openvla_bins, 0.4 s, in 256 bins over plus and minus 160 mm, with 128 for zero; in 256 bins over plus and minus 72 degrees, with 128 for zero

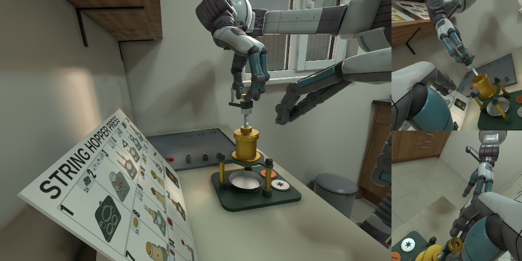R 132 -99 462, 7 95 30, 38 25 -89, 29, tips 21 33 153, 34 83 155, 9 83 155. L 205 14 268, -21 76 61, 57 60 -56, 119, tips 21 14 152, 30 -130 154, 6 -130 154. Base. Camera 344, -7 -95 -30

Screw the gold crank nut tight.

128 128 128 128 130 129 36 128 133 128 128 122 128 128 123 128 128 128 128 128 128 128 255 128 128 128 128 128 128 128 128 128 128 128 128
